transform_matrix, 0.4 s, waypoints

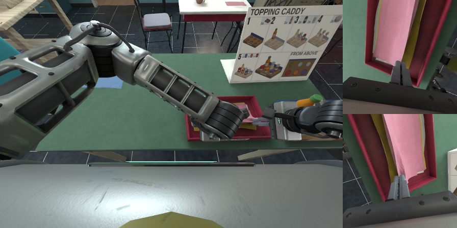R 283 -330 60, 38 8 -92, 93 1 38, 2. L 281 -117 62, 38 -7 -92, -92 -1 -38, 2. Base. Head 0 62. Camera 104 0 462, 47 0 -88, 0 -100 0
right matrix: -0.042 0.926 0.375 0.283 0.997 0.014 0.077 -0.330 0.066 0.377 -0.924 0.060; gripper: 0.002
left matrix: -0.014 -0.925 0.381 0.281 -0.998 -0.013 -0.067 -0.117 0.067 -0.381 -0.922 0.062; gripper: 0.002
base: 0.000 0.000 0.000
head: 0.000 1.081

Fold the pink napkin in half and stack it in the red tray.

right matrix: -0.034 0.971 0.239 0.307 0.997 0.017 0.072 -0.328 0.066 0.240 -0.968 0.089; gripper: 0.003
left matrix: -0.005 -0.970 0.243 0.303 -0.998 -0.012 -0.068 -0.117 0.069 -0.243 -0.968 0.092; gripper: 0.003
